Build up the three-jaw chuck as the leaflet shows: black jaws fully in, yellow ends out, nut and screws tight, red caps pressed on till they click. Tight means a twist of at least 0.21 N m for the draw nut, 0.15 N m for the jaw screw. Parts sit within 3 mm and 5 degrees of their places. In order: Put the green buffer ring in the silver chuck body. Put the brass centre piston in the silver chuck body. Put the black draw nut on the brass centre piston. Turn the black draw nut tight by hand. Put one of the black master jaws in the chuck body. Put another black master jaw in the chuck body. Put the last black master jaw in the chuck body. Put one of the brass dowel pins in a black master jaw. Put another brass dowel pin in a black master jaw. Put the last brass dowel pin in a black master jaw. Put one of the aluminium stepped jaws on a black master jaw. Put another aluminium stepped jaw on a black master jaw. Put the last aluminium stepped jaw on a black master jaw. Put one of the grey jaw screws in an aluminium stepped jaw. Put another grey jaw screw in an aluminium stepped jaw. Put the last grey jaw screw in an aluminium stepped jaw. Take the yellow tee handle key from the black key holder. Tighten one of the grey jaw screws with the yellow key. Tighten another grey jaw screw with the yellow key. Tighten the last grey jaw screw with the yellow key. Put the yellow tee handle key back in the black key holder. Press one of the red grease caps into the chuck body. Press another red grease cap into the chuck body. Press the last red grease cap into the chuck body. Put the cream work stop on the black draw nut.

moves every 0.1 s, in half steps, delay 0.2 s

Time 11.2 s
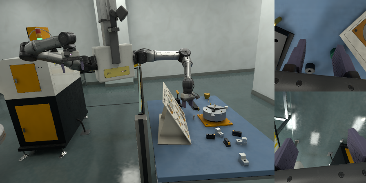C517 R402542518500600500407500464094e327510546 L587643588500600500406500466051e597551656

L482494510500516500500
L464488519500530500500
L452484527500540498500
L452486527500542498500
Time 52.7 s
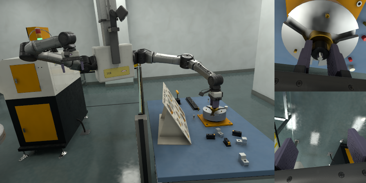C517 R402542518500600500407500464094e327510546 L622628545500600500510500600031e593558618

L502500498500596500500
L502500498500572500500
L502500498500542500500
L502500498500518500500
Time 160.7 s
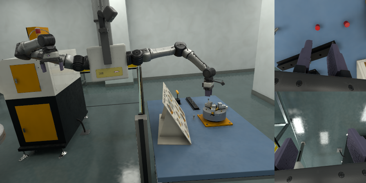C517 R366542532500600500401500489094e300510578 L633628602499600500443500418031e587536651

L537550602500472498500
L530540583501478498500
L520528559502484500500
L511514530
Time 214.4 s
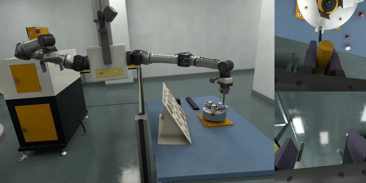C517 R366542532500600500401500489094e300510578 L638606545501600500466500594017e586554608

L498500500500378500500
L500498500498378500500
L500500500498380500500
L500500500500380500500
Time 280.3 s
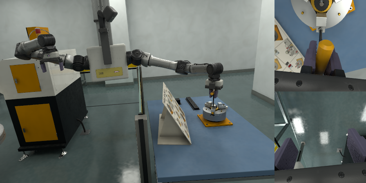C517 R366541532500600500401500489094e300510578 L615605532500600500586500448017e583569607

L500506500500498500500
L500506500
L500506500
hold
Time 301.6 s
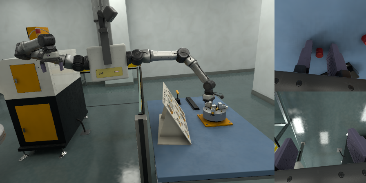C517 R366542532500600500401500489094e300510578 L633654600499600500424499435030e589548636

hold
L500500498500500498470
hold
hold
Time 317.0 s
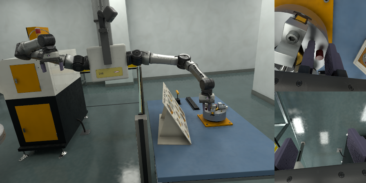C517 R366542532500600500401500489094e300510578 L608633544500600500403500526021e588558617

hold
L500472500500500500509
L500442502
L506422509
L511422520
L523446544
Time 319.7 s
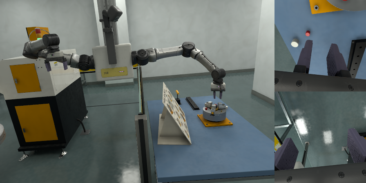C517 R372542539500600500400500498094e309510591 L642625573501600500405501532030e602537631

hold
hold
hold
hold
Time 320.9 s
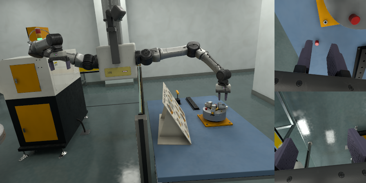C517 R374541542500600500400500501094e314510596 L646628569500600500406500535030e608537626

L522564558
L516546543
L508522522
hold
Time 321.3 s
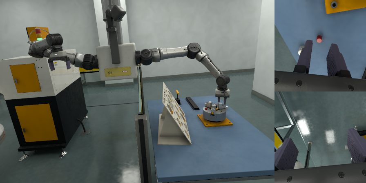C517 R373542542500600500400500501094e314510596 L651641581500600500406500534030e608541624

L500500500
hold
L499504498
L496524491501498502500
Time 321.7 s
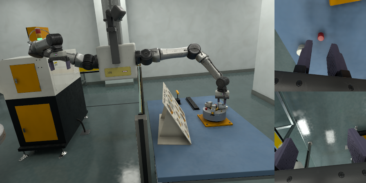C517 R374542542500600500400500501094e314510596 L651643583500600500406500534030e608541624

L494546485
L495552487
L497544493
L499526498
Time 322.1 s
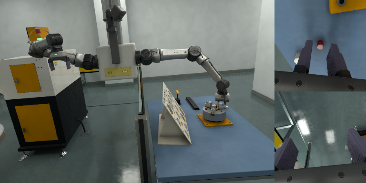C517 R373541542500600500400500501094e314510596 L651651581499600500406499534030e608547619

hold
hold
hold
L500500500502500499470
hold
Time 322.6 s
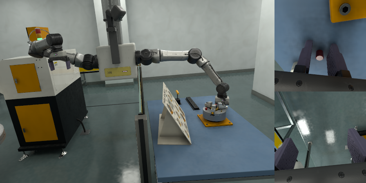C517 R374542542500600500400500501094e314510596 L650654580499600500406499534030e608549618

L500500500
hold
hold
hold
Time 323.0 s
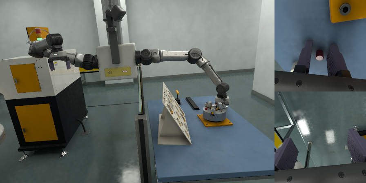C517 R373542542500600500400500501094e314510596 L650654580500600501406499534024e608549618

hold
hold
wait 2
L500474500
L499446498
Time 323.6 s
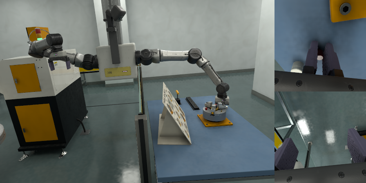C517 R374542542500600500400500501094e314510596 L650654580500600501406499534013e608549618

L500416496
L495402487
L485400467498498501500
L474412443
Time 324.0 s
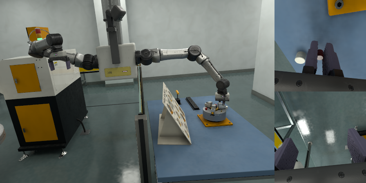C517 R374542542500600500400500501094e314510596 L650644580500600501406500534013e608542622

L464430422501496502500
L458446407501494502500
L456456399500494500500
L456460399500496500500
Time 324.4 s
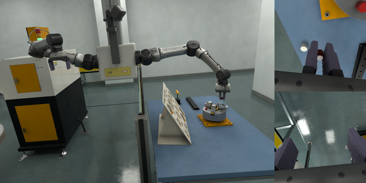C517 R374542542500600500400500501094e314510596 L645623567500600501405500531013e608536626

L459464402500496500500
L460468406500496500500
L464486415500496500500
L467508425500496500500
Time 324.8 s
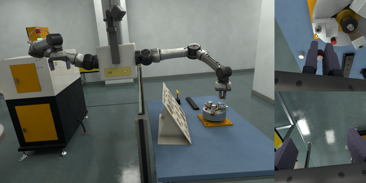C517 R374542542500600500400500501094e314510596 L637616548500600501404500528013e608541619

L477538449
L488560473
L496564491
L499554498
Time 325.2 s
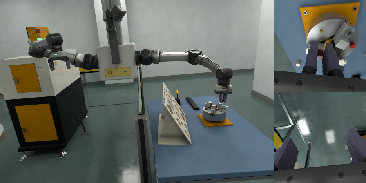C517 R373541542500600500400500501094e314510596 L630617533500600501403499526013e607550608

L500530500
hold
hold
hold
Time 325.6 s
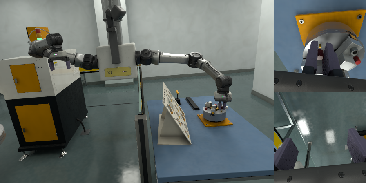C517 R373541542500600500400500501094e314510596 L629628532500600501403500526013e606555605

L500502500
L500506500
L500510500
L500510500
L498512501
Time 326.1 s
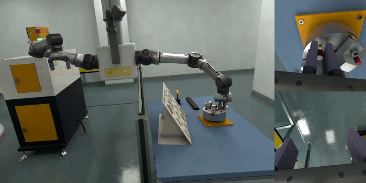C517 R374542542500600500400500501094e314510596 L629628532500600501403500526013e606555605

L500512500
L500512500
L500510500
L500512500
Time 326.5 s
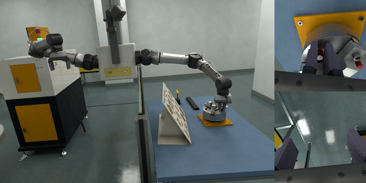C517 R373542542500600500400500501094e314510596 L629631532500600501403500526013e606556604

L501512502
L501512502
hold
L501512502499498498500
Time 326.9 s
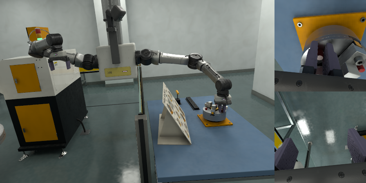C517 R374541542500600500400500501094e314510596 L629632532500600501403499526013e605557604

hold
hold
L501504502
L501496502
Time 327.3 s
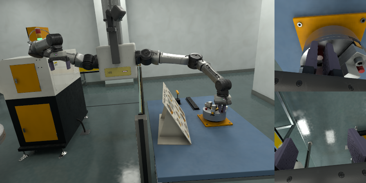C517 R374542542500600500400500501094e314510596 L629633532500600501403500525013e605557604

hold
hold
L500494500500500500510
L500494500500500500508
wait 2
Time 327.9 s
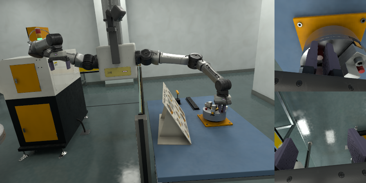C517 R373541542500600500400500501094e314510596 L629633532500600500403500525013e606557604

hold
L500500500
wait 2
L500472500500502500519
L501442502
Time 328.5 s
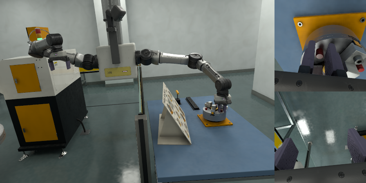C517 R373542542500600500400500501094e314510596 L629632532500600500403500525021e606556604

L507416508500500500500
L511412517
L526436541501498502500
L540474566501496502500
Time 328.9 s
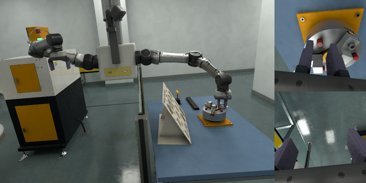C517 R374542542500600500400500501094e314510596 L630619533500600500403500525036e607550609

L549512584500496500500
L552536592500496500500
L555550595500496500500e501478538
L557552596500496500500
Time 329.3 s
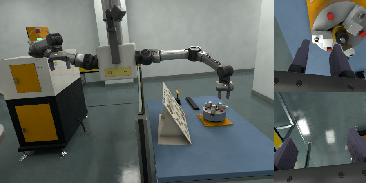C517 R374542542500600500400500501094e314510596 L637614545500600500403500523040e608543617

L558552598500496500500
L559552600502496499500
L558552598500496500500
L557550596500496500500
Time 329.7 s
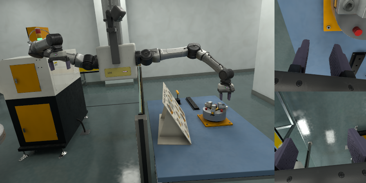C517 R374541542500600500400500501094e314510596 L651627568500600500402500520040e608539624

L551544584
L540540566499496498500
L524540542
L512538521
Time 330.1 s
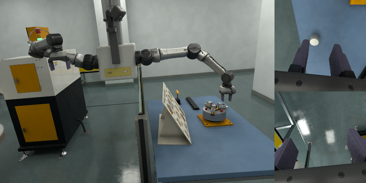C517 R374542542500600500400500501094e314510596 L662637587500600500402500518040e608542623

L505524507
L501508502502500499500
hold
hold
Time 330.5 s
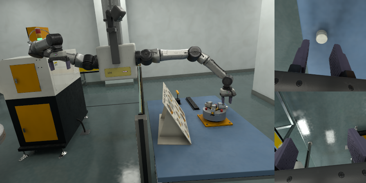C517 R373541542500600500400500501094e314510596 L664643591500600500401500517040e608546621

L498518494
L494536489
L494544489
L497538497
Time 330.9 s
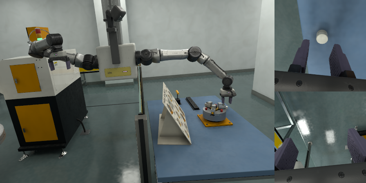C517 R374542542500600500400500501094e314510596 L665644591500600501401500517040e608546620

L500522500
hold
hold
hold
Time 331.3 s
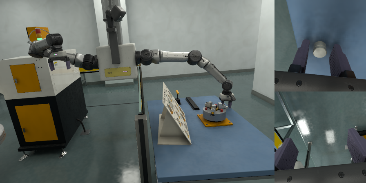C517 R373542542500600500400500501094e314510596 L664652590500600501401500517040e608552616

L500500500500500500460
hold
hold
hold
hold
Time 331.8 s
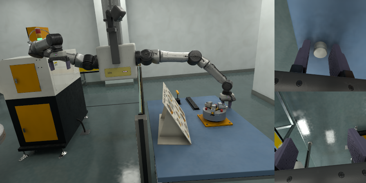C517 R374542542500600500400500501094e314510596 L664652589500600501401500517032e608552616

hold
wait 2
L500470500
L499438498
L494410489
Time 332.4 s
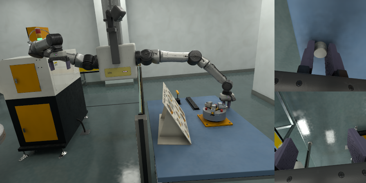C517 R374542542500600500400500501094e314510596 L664652589500600501401500517023e608552616

L478404476501502502500
L457414454499504503500
L439434435499504503500
L426448421500504500500
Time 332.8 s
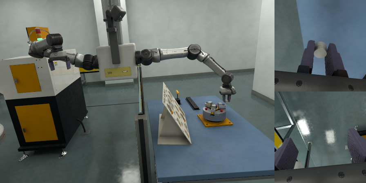C517 R374542542500600500400500501094e314510596 L662635587501600501401500517023e608540624

L418454413500506500500
L415456410501506502500e500500500
L415458410501506502500
L419458411
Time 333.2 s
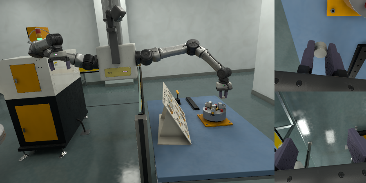C517 R374542542500600500400500501094e314510596 L647623572501600500402501520023e607532628

L423462416498504501500
L435474430498504501500
L451492448501504502500
L472518470
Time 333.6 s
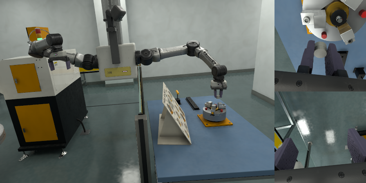C517 R373542542500600500400500501094e314510596 L630614553500600500403500524023e608535625

L488536485
L497530497
hold
hold
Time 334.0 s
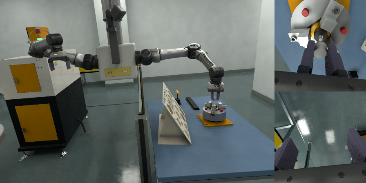C517 R373542542500600500400500501094e314510596 L623616545500600501403499525023e608540620

hold
L500502500
L500506500
L500510500
L500510500
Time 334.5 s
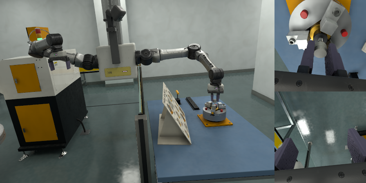C517 R374542542500600500400500501094e314510596 L623618545500600501403499525023e608541619

L500510500
L500512500
L500512500
L500512500
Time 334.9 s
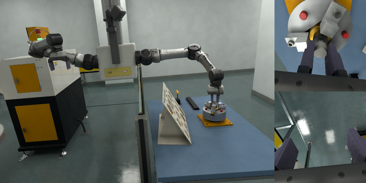C517 R373542542500600500400500501094e314510596 L623620545500600501403499525023e608542618

L501508502
hold
L500500500
hold
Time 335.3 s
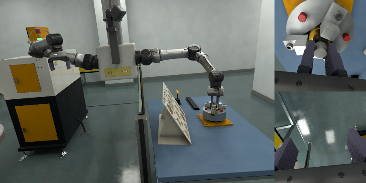C517 R373542542500600500400500501094e314510596 L623622545500600501403499525023e608542618

L500500500499500498510
L500500500499500498508
hold
hold
hold
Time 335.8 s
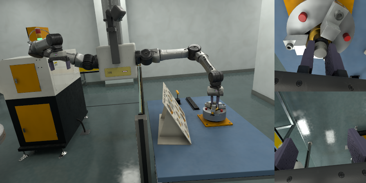C517 R373542542500600500400500501094e314510596 L623622545500600500403500525023e608542618

hold
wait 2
L500478500500500500540
L498456501500500500540
L492442507500500500540
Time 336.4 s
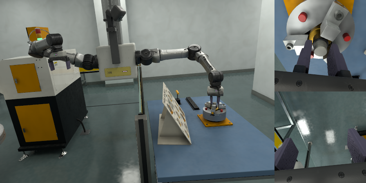C517 R373542542500600500400500501094e314510596 L623622545500600500403500525031e608541619

L482440513501500502540
L470440522501500502540
L461446527500500500537
L461458527
